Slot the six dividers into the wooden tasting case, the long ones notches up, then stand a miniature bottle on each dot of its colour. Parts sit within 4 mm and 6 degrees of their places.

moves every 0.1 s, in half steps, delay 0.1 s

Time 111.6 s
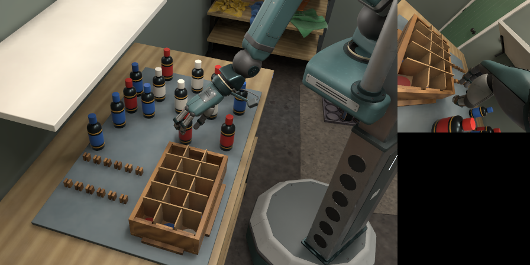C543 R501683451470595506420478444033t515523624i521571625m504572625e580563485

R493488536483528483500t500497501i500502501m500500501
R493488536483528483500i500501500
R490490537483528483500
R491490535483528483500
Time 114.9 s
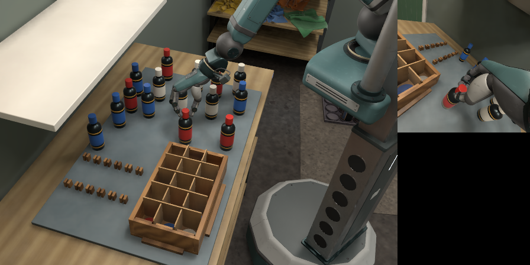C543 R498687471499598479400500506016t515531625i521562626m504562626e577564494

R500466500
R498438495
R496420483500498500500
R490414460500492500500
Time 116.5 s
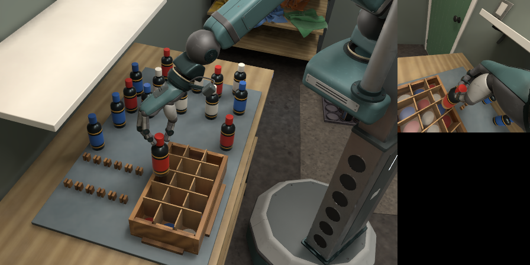C543 R482661413505598480403501476016t515531625i521562626m504562626e577571475

R476498401499490502500
R480498417499492502500
R485498439499494502500
R493500463
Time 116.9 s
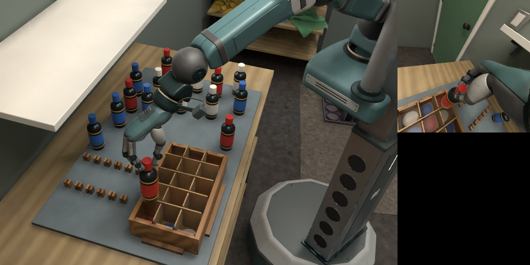C543 R478661396507598481405500469016t515531625i521562626m504562626e572585465

R498504482
hold
R501500498500500500500
R500498500
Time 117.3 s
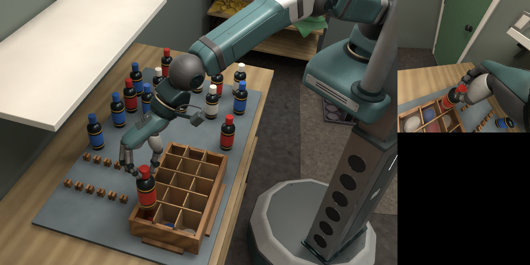C543 R477661391507598480405500468016t515531625i521562626m504562626e570590462

hold
hold
hold
hold
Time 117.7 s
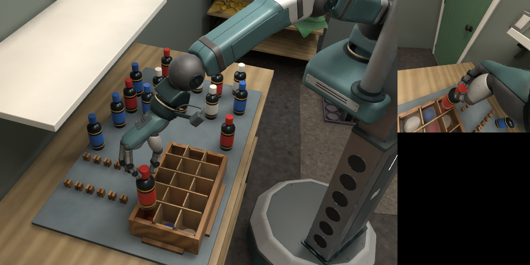C543 R477661391507598480405500468016t515531625i521562626m504562626e570590462

R500510500501498503500
R502524501503496503500
R502542501
R502554501502498501500
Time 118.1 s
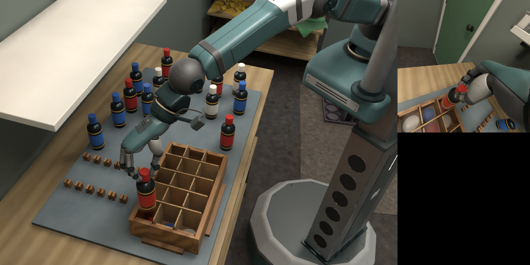C543 R477665391506598482406500466016t515531625i521562626m504562626e570591462

R502564501
R502564501500500500500
R502554501
R499542502
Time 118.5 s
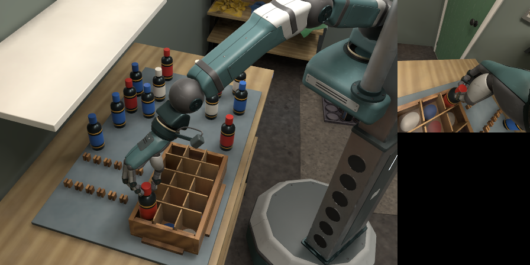C543 R477678391506598482406500465016t515531625i521562626m504562626e568596461

R501532503
R500524500
R502514501
hold
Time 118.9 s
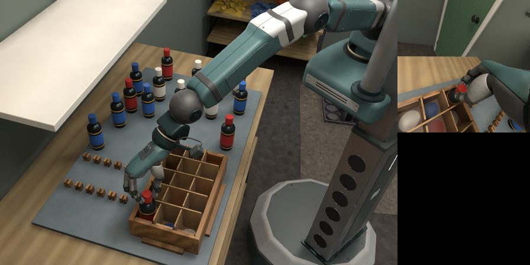C543 R477685391506598482406500465016t515531625i521562626m504562625e567600460

hold
hold
R500500500t501507498i499495498m501497499
Rt500502500i500498500m500499500
Rt500499500i500501500m500501500
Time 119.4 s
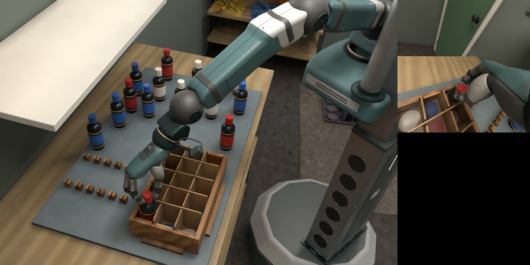C543 R477684391506598482406500465016t515530625i521562625m504562626e567600460

Rt500497500i500503500m500503500
Rt500495500i500505500m500505500
Rt500492500i500509500m500509500
Rt500495500i500506500m500506500
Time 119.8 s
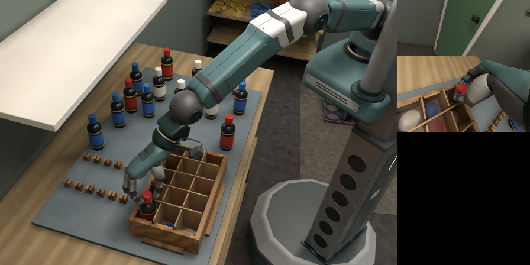C543 R477685391506598482406500465024t515527625i521566626m504566626e567600460

Rt500498500
hold
Ri500499500
hold
R500498500
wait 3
R500484500
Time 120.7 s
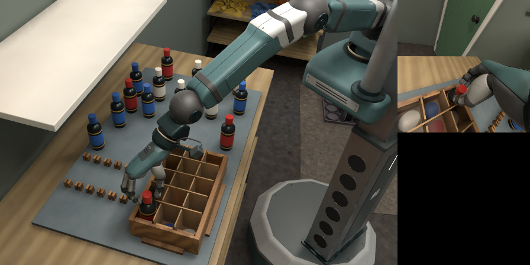C543 R477684391506598482406500465032t515523625i521570626m504570626e567600460

R502468505
R517460524500502500500
R535462548500504500500
R550468571500506500500
